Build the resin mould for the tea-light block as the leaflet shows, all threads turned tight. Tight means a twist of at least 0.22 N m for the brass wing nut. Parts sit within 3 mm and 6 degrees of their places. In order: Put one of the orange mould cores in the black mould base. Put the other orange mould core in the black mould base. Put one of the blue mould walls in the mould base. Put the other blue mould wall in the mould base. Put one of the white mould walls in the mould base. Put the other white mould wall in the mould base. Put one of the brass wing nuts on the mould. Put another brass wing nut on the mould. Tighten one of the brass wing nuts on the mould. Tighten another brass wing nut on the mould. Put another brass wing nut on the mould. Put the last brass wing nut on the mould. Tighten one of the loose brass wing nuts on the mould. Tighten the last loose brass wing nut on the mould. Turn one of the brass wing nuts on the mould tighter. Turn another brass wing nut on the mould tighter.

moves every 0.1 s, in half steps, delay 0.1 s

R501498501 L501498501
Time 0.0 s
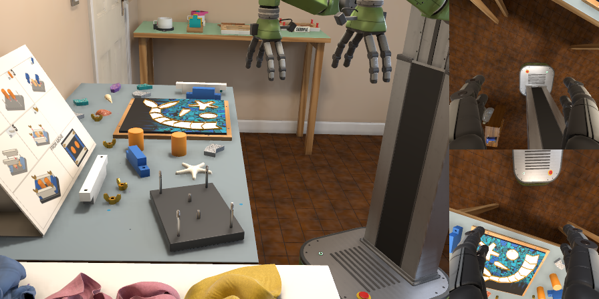C524 R532581590500600500538500408126t518426647i518574647m482574647r482426647e596534631 L583564528500600500461500592126t518574647i518426647m482426647r482574647e652529550

R501504501 L501504501
R501516501e500518500 L501518501e500518500
R501534501e500534500 L503534500e501536501
R501548501e501546501 L503548500e501548501
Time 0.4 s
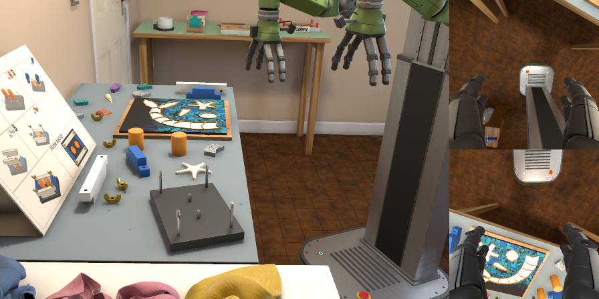C524 R532584590500600500538500408126t518426647i518574647m482574647r482426647e596536631 L583567528500600500461500592126t518574647i518426647m482426647r482574647e651530550

R501552501e501550501 L501552501e501552501
R503550500e501550501 L501550501e500552500
R503546500e500548500 L501546501e500548500
R503544500e500546500 L501544501e500546500
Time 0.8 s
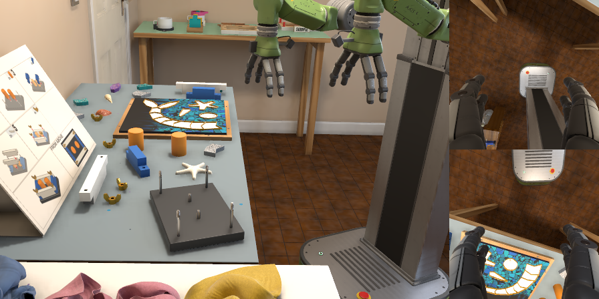C524 R532595590500600500538500408126t518426647i518574647m482574647r482426647e596546631 L583578528500600500461500592126t518574647i518426647m482426647r482574647e652540550

R501536501e500542500 L501536501e500540500
R501522501e497532500 L503522500e500528500
Re500516500 Le500512500
hold
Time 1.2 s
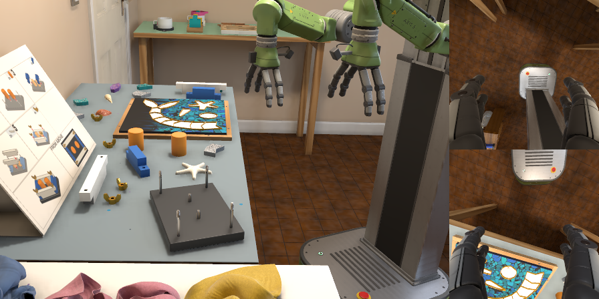C524 R532601590500600500538500408126t518426647i518574647m482574647r482426647e596554631 L583584528500600500461500592126t518574647i518426647m482426647r482574647e651548550

hold
hold
L501500501
B501501500
B506506502
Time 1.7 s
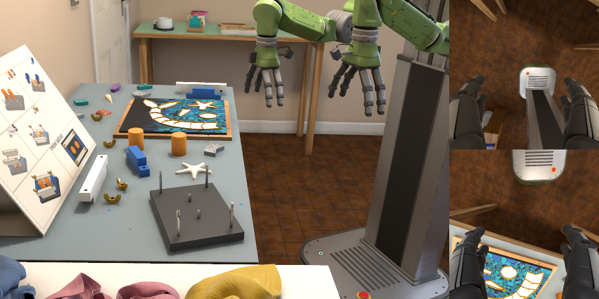C524 R532601590500600500538500408126t518426647i518574647m482574647r482426647e596555631 L583584528500600500461500592126t518574647i518426647m482426647r482574647e651549550

L501500501 B513514504
B520522507
R498502490 B526529509
B532535511
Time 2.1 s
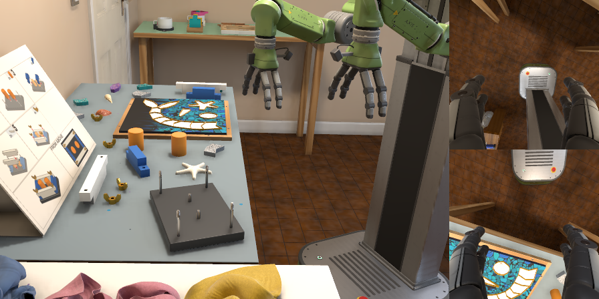C524 R530601582500600499539499408126t518426647i518574647m482574647r482426647e593555624 L581584520500600499460501592126t518574647i518426647m482426647r482574647e650549544

B538541512
B542546513
B545549514
B546551515
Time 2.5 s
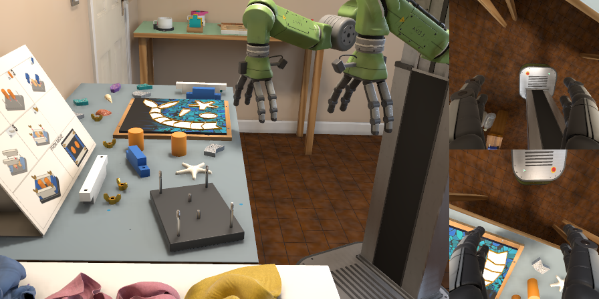C524 R522601554500600500543500410126t518426647i518574647m482574647r482426647e585555601 L576584494500600500457500590126t518574647i518426647m482426647r482574647e644549523

B547552516
B547553516
B547551516
B545549515
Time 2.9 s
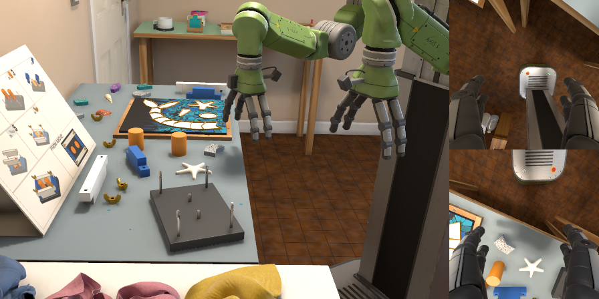C524 R515601521500600500547500412126t518426647i518574647m482574647r482426647e575555571 L572584463500600500453500588126t518574647i518426647m482426647r482574647e638549495

B541545513
B537540512
B532534510
B526528509
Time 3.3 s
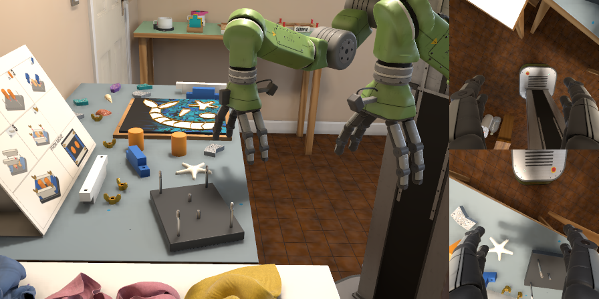C524 R510601492500600500550500414126t518426647i518574647m482574647r482426647e568555544 L569584437500600500449500586126t518574647i518426647m482426647r482574647e634549471

B519521506
B512513504
hold
hold
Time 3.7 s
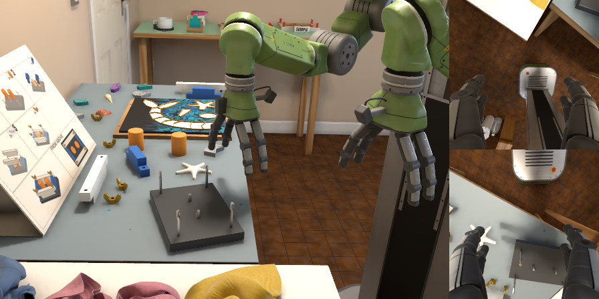C524 R508601479500600500552500414126t518426647i518574647m482574647r482426647e565555531 L568584425500600500448500585126t518574647i518426647m482426647r482574647e633549458

hold
R493496516t500505500i500495500m500495500r500505500 Lt500494500i500506500m500506500r500494500 B500501500
R483496520t500511500i500489500m500489500r500511500 Lt500489500i500511500m500511500r500489500
R475494532t500511500i500489500m500489500r500511500 Lt500489500i500512500m500512500r500488500
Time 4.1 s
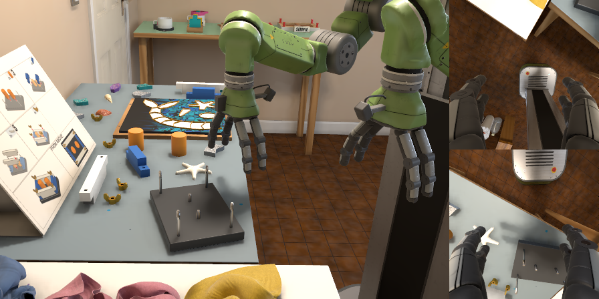C524 R507601483500600500552500414125t518430647i518570647m482570647r482430647e565554530 L568584427500600500448500585124t518570647i518430647m482430647r482570647e633549458

R470490543t500509499i500489499m500489499r500511499 Lt500491500i500511500m500511500r500489500
R463488559t500506500i500489500m500489500r500511500 Lt500494500i500511500m500511500r500489500
R457486567t500505500i500489500m500489500r500511500 Lt500495500i500511500m500511500r500489500
R455486573t500506500i500488500m500488500r500512500 Lt500495500i500511500m500511500r500489500
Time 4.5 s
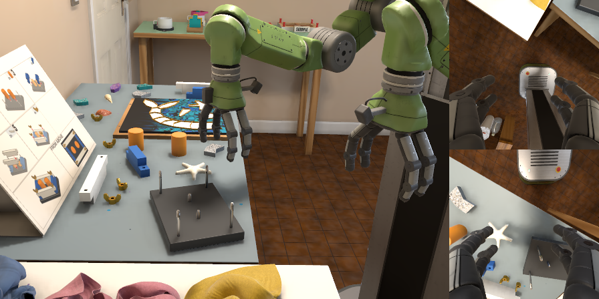C524 R500599491500600500552499414098t518442647i518555647m482555647r482445647e564553532 L568584426500600500448500585097t518558647i518445647m482445647r482555647e632549458

R453486572t500507500i500489500m500489500r500511500 Lt500493500i500511500m500511500r500489500
R453486569t500508500i500489500m500489500r500511500 Lt500492500i500511500m500511500r500489500
R452484567t500508500i500488500m500488500r500512500 Lt500491500i500512500m500512500r500488500
R453486569t500509500i500495500m500495500r500505500 Lt500491500i500505500m500505500r500495500
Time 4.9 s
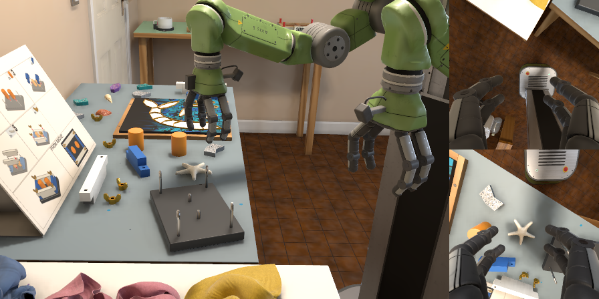C524 R490596506501600499552499414075t518451647i518542647m482542647r482458647e561551533 L568584426500600500448500585075t518549647i518458647m482458647r482542647e633549458

R455488570t500509500i500495500m500495500r500505500 Lt500491500i500505500m500505500r500495500
R456490569t500509500i500497500m500497500r500503500 Lt500492500i500504500m500504500r500496500
R459494563t500502500i500494499m500494499r500506499 Lt500498499i500505499m500505499r500495499
R467502549t500512498i500479495m500479495r500521495 Lt500488498i500520496m500520496r500480496
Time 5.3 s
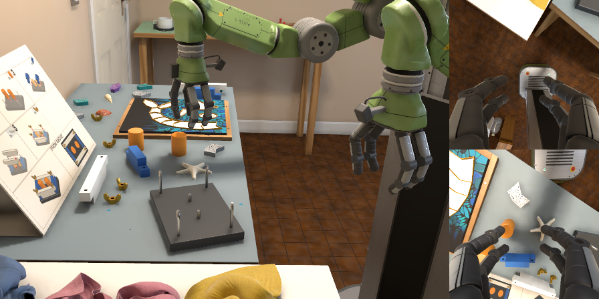C524 R480594520501600499552499414058t518462647i518535647m482535647r482465647e555549535 L568584426500600500448500585058t518539647i518465647m482465647r482535647e633549458

R478506534t500504500i500499500m500499500r500501500 Lt500496500i500501500m500501500r500499500
R488508521i500505501m500505501r500495501e493498504 Lt500491499i500508499m500508499r500492499
R495508511i500510502m500510502r500490502e500500503 Lt500502501i500491502m500491502r500509502
R500508506e501502501 Li500493501m500493501r500507501
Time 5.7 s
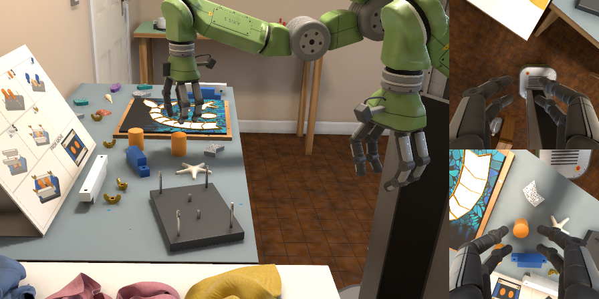C524 R476596527500600500552499414049t518466647i518531646m482531646r482469646e551548537 L568584426500600500448500585041t518530646i518474646m482474646r482526646e633549458

R501506501
hold
hold
R503500500
hold
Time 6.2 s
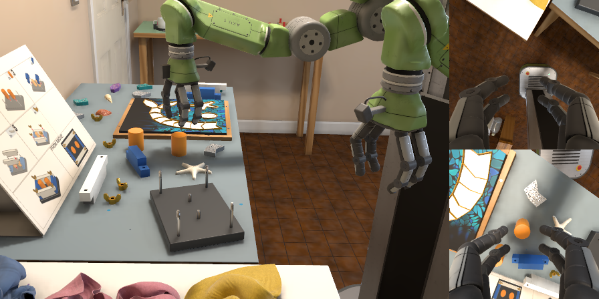C524 R475597527500600500552500414052t518466647i518534647m482534647r482466647e551548537 L568584426500600500448500585051t518534647i518466647m482466647r482534647e633549458

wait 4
R501498501
hold
hold
hold
R497516503t500505500i500495500m500495500r500505500
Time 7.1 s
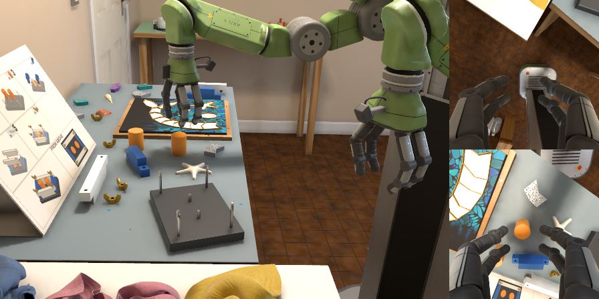C524 R475597527500600500552500414052t518466647i518534647m482534647r482466647e551548537 L568584426500600500448500585052t518534647i518466647m482466647r482534647e633549458

R492536503t500508498i500489498m500489498r500511498
R492554503t500502500i500498500m500498500r500502500
R493558502t500505499i500493499m500493499r500507499
R499552501t500499501i500502501m500502501r500498501
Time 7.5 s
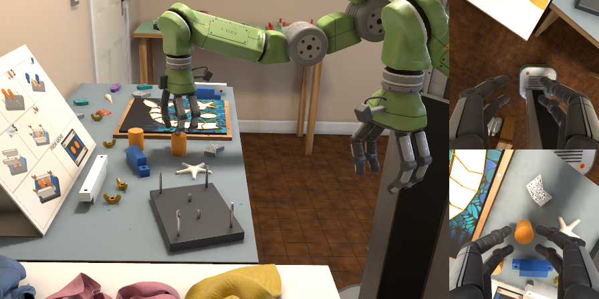C524 R474605528501600500552500414040t518471646i518528646m482528646r482472646e550551537 L568584426500600500448500585052t518534647i518466647m482466647r482534647e633549458

R501540501
R503522500
hold
hold
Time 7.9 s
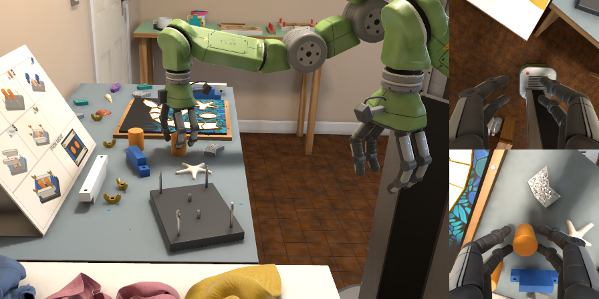C524 R473613528500600500552500414041t518471647i518528647m482528647r482472647e550555537 L568584426500600500448500585052t518534647i518466647m482466647r482534647e633549458

hold
Rt500503500i500497500m500497500r500503500
Rt500509500i500492500m500492500r500508500
Rt500512500i500488500m500488500r500512500
Rt500512500i500488500m500488500r500512500
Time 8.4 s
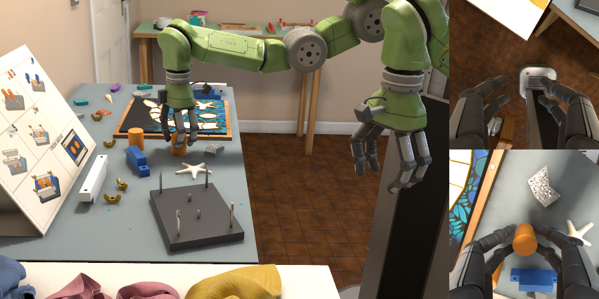C524 R473613528500600500552500414031t518477647i518524647m482524647r482476647e550555537 L568584426500600500448500585052t518534647i518466647m482466647r482534647e633549458

Rt500502499i500497499m500497499r500503499
Rt500507497i500490496m500489496r500510496
Rt500514494i500480491m500480491r500520491
Rt500518493i500476489m500475489r500525489
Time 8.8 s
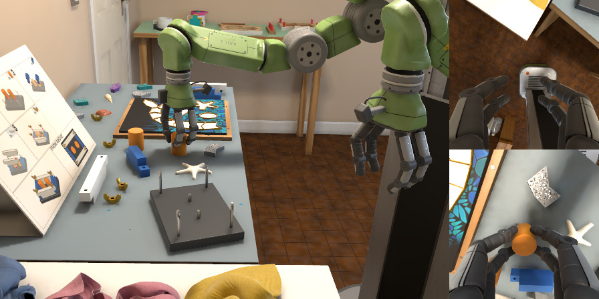C524 R473613528500600500552500414018t519483646i518517646m482517646r482483646e550555537 L568584426500600500448500585052t518534647i518466647m482466647r482534647e633549458

R501494501499498501500t500516493
R503472500499494501500
R504448490500488500500
R508434457500468500500
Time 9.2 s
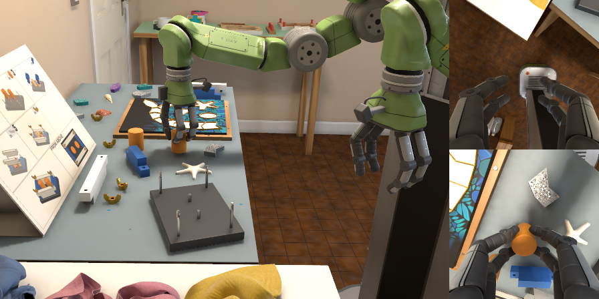C524 R473609528499600499554500416015t519485646i518516645m482516646r482484646e550555537 L568584426500600500448500585052t518534647i518466647m482466647r482534647e633549458

R515438420500448500500
R520456389500434500500
R523478372500428500500
R524490365500424500500e491478458 Le500502500
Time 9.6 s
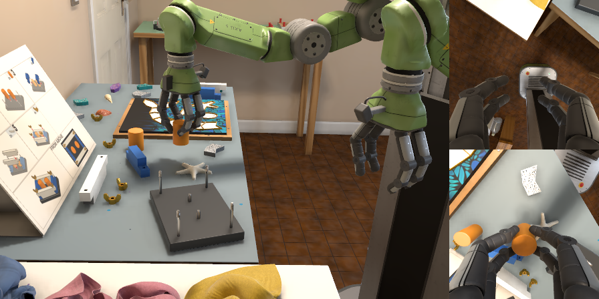C524 R476599510500600500581500442015t519485646i518516645m482516646r482484646e550549533 L568584426500600500448500585052t518534647i518466647m482466647r482534647e633549458

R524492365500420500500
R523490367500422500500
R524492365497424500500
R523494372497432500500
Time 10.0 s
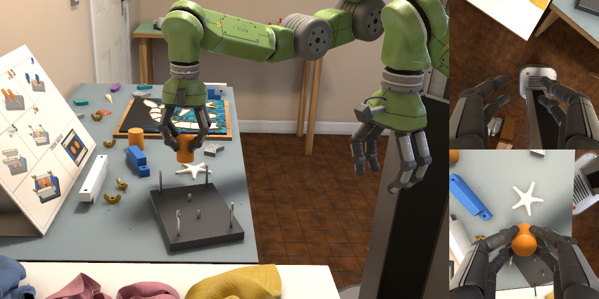C524 R481597482500600501600500494015t519485646i518516645m482516646r482484646e547545523 L568584426500600500448500585052t518534647i518466647m482466647r482534647e633549458

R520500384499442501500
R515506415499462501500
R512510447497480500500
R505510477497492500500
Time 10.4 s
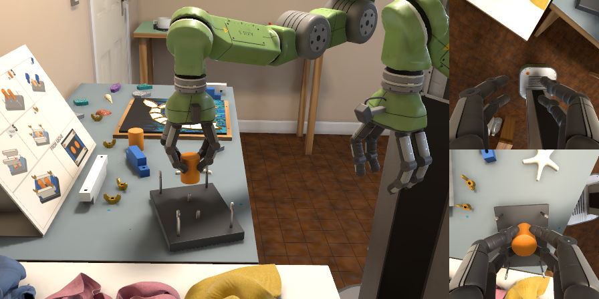C524 R485598461500600501595500530014t519486645i518516645m482515645r482485645e543542511 L568584426500600500448500585052t518534647i518466647m482466647r482534647e633549458

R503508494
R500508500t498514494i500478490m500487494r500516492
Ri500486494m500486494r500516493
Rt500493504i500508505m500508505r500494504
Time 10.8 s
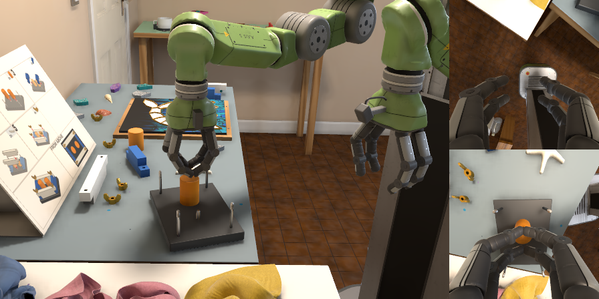C524 R485599459500600500595500532000t519494642i518504641m482505642r482494642e543542510 L568584426500600500448500585052t518534647i518466647m482466647r482534647e633549458

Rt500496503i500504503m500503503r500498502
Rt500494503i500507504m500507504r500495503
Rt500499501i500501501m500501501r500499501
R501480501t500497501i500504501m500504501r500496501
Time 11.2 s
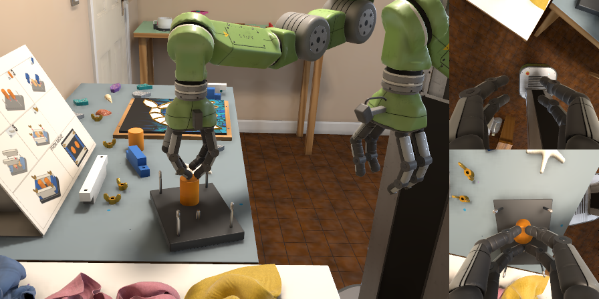C524 R485599459500600500595500532006t519488646i518510646m482510646r482490646e543542510 L568584426500600500448500585052t518534647i518466647m482466647r482534647e633549458

R499456504t500488501i500513501m500512501r500488501
R485450533500504500500t500480501i500521501m500521501r500479501
R463466573500508500500t500482500i500520500m500520500r500480500
R447486604500512500500i500513500
